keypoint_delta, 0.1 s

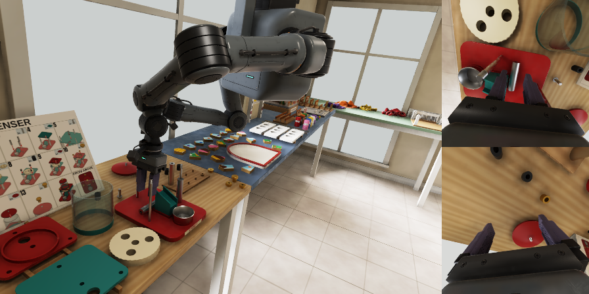R -247 472 1106, -7 99 -8, 11 -7 -99, 94. L -175 449 757, -4 100 -8, -87 0 50, 36. Base. Camera 550, 4 35 94, 99 -12 0

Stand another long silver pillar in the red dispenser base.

R500500500 L501520502499500500499500500 B500500500
